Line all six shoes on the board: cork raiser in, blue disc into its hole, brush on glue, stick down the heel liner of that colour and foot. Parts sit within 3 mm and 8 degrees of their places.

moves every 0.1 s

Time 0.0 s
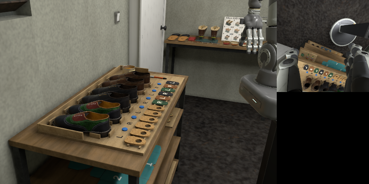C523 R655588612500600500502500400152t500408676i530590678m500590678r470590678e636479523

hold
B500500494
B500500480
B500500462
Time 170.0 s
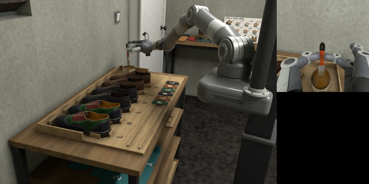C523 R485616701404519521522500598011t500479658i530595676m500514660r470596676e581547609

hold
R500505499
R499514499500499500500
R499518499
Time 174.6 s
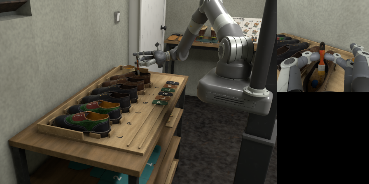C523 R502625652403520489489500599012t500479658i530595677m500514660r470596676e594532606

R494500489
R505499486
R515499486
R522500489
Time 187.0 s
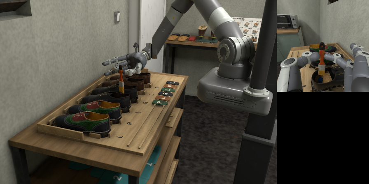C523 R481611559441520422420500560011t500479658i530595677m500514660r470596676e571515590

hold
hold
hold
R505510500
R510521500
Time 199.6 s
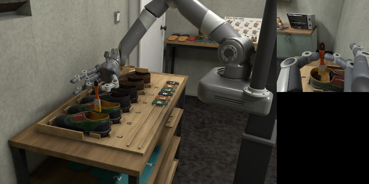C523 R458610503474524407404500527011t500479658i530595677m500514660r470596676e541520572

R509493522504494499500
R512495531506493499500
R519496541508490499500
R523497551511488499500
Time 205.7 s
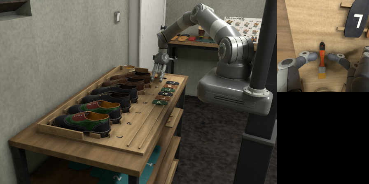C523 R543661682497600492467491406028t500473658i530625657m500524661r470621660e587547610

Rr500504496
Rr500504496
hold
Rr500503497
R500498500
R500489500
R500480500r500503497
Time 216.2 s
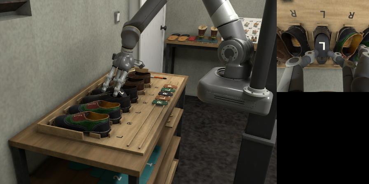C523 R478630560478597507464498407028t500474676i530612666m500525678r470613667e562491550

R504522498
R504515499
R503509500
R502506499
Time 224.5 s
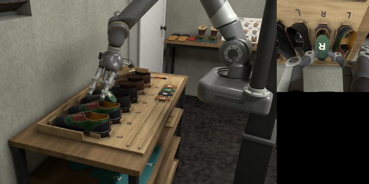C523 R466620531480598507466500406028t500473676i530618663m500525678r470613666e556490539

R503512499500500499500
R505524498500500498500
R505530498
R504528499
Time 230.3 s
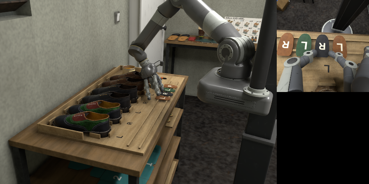C523 R536656610551584482467500406035t500470676i530625657m500528678r470624657e556524587

Rt500505500
Rt500505500m500495500
Rt500505500m500501500
Rt500505500m500501500
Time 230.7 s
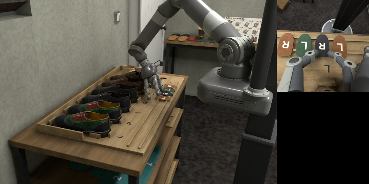C523 R536656610551584482467500406028t500474676i530625657m500526678r470624657e556524587

Rt500502499i500498502m500496499r500499501
Ri500495504r500496504
Ri500494505r500495505
R500499500i500494505r500493505
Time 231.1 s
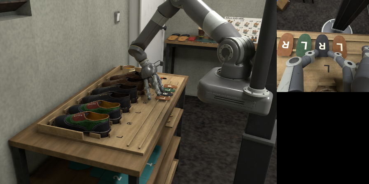C523 R536656610551584482467500406028t500474676i530620661m500525678r470621660e556524587

Ri500496504r500498502
Ri500497503r500499501
Rr500498502
Ri500501499r500499500
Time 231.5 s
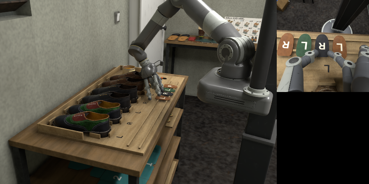C523 R536655610551584482467500406028t500474676i530617664m500525678r470618663e556524587

hold
R500498500i500501499
R500489500i500499501r500503497
R498480499500500501500i500497502
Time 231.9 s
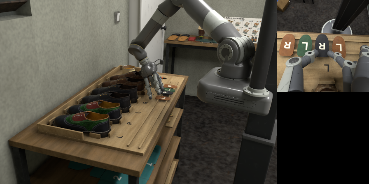C523 R536652610551584482467500406028t500474676i530618663m500525678r470613666e556522587

R492473496501500504500m500495498r500505496
R485469493502500507500i500499500r500505496
R478461489504500510500i500498501
R472455486505500512500e521464478
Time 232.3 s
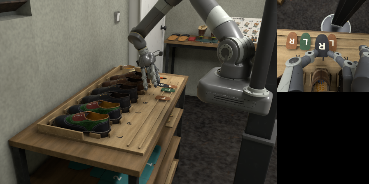C523 R528637607540590486467500406028t500473676i530615665m500524678r470614666e562510580

R468453485505500514500e523465476
R467455485505500515500
R463462482505500517500
R459472480505500519500
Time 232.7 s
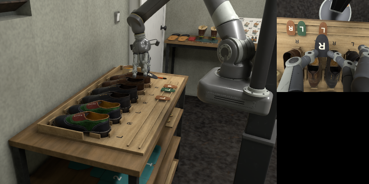C523 R511619600517598495467501406028t500473676i530614665m500524678r470614666e571496568

R456486480506500520500
R455499480507500521500
R459507481506500519500
R467508484505500516500
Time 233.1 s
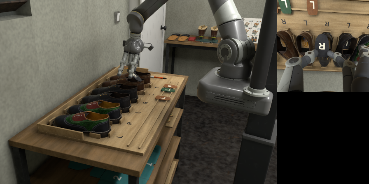C523 R493619591490599504467501406028t500473676i530614666m500524678r470614666e574491561

R477507489503500512500
R486504494502499507500
R494502497501499504500
hold
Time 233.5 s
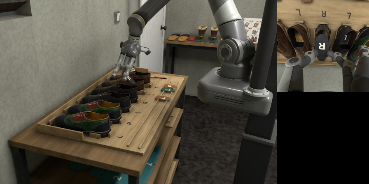C523 R487620589480598507467500406028t500473676i530614666m500524678r470614666e573490560

hold
hold
hold
hold
R502512500499502500500
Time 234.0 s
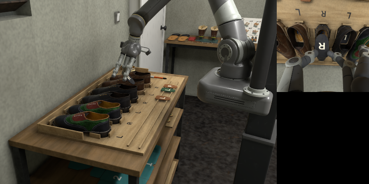C523 R487621589480598507467500406028t500473676i530614666m500524678r470614666e574490560

R503524500498503501500
R504530499
R505529499
R504523498
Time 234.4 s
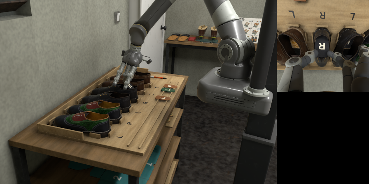C523 R489633589479598506465498406028t500473676i530614666m500524678r470614666e569494564

R504516499500501500500
R503509499
R502505499
R501503500
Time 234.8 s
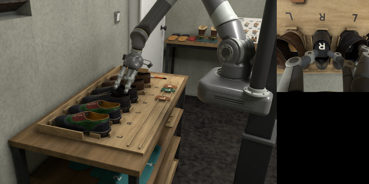C523 R490637588479598506464498407028t500473676i530614666m500524678r470614666e567496565

R500501500t500503499i500499501m500496499r500505496
Rt500502499i500502499m500498499
Rt500499500i500507495m500501500r500509492
Rt500498500i500511492m500503500r500509492
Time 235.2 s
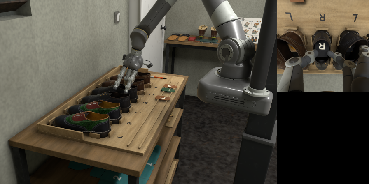C523 R490637588479598506464498407028t500473676i530617663m500524678r470618663e567496566

Rt500497500r500509492
Rr500506494
Rr500505496
Rr500504496
Ri500502498r500503497
Rr500504496
hold
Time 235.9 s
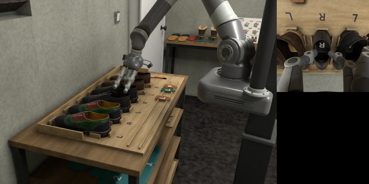C523 R490637588479598506464498407033t500470676i530623658m500527678r470621660e567496565

hold
R501489500
R505478501499500498500t500498500m500502500
R517480504497499491500
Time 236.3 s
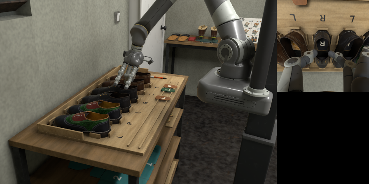C523 R492631588482598505464498407035t500470676i530623659m500528678r470622660e570494564

R529490506494499483500m500502500
R539500508492499477500
R547507509491499474500
R549517509491499472500
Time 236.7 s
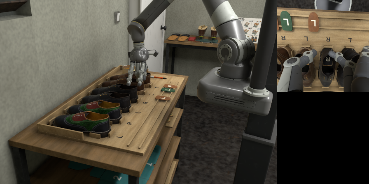C523 R510632592515599493466499406037t500468676i530623659m500529678r470622660e569496568

R547525509491499473500
R541529508492499475500
R535528506494499479500
R525521504496499485500
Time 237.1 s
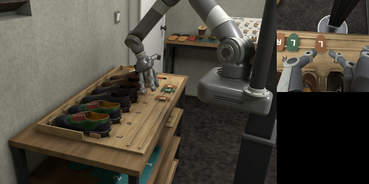C523 R528643594546587483467499406038t500468676i530623659m500529678r470622660e559510577

R515513502498499491500
R508506501
R503501500500500498500
hold
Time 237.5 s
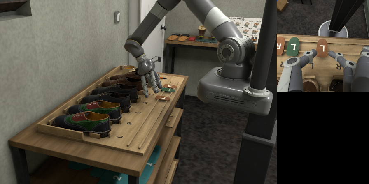C523 R531645595551584482467500406038t500468676i530623659m500529678r470622660e555514579

hold
R500501500
hold
hold
hold
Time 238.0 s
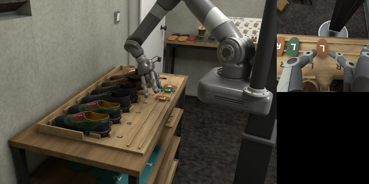C523 R531645595552584482467500406038t500468676i530623659m500529678r470622660e555514579

R500510500
R500520500
R500522500
R499517500
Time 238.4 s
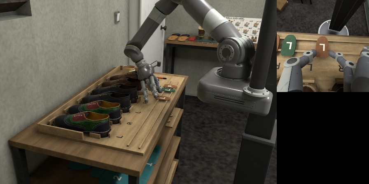C523 R531653595552583482467500406038t500468676i530623659m500529678r470622660e553518581

R500512500
R500508500
hold
R500501500
Rt500504500i500502498m500496500r500503497
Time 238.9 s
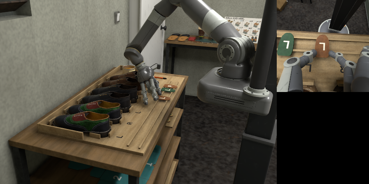C523 R531656595552584482467500406037t500468676i530623659m500529678r470622660e552521582

Rt500505500
Rm500496500
Rt500505500m500495500
Rt500505500m500501500
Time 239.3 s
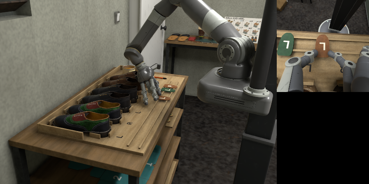C523 R530656595552584482467500406030t500473676i530622659m500526678r470621660e552521582

Rt500505500m500501500
Rt500501500m500498500
Rt500501499i500501499m500495499r500502498
Ri500499501r500501499
R501500500r500500499
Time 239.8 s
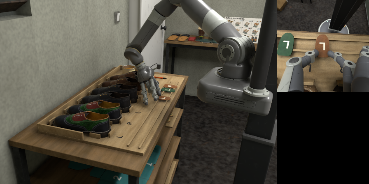C523 R530656595552584482467500406028t500474676i530621660m500526678r470620661e552521582

R501499500i500499501r500500499
Rr500501499
R500499500
hold
hold
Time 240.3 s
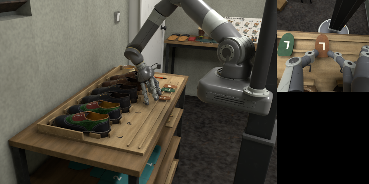C523 R531655595552584482467500406028t500474676i530620661m500525678r470616665e552521582

R499489501500500501500i500499501
R498478501501500502500i500498501m500496499r500503497
R493471504502500505500r500503498
R488467508502500508500i500499501
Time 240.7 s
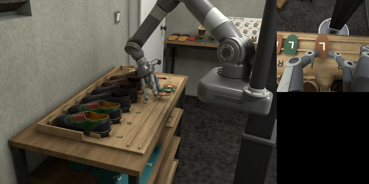C523 R529647596548586484467500406028t500474676i530618663m500525678r470615665e556514579

R481458514504500512500i500495503r500503497
R477452518505501515500
R474452519506501518500i500497502
R471457521507500520500i500498501
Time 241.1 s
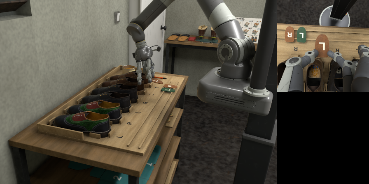C523 R521630602531594489466500406028t500474676i530613666m500525678r470613666e567500572

R467470524508500522500
R465483525508500524500
R467495524507500523500
R472502521506500520500
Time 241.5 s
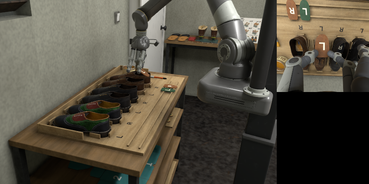C523 R504619614495600502467500406028t500474676i530612666m500525678r470612667e576494569

R481505514505500514500
R488503508503500509500
R494502504
hold
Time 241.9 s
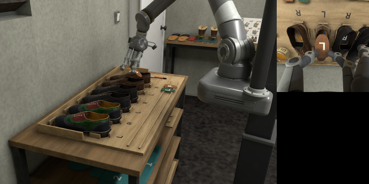C523 R497620618481598506467500406028t500474676i530612666m500525678r470612667e579495571

R500501500501500501500
hold
hold
hold
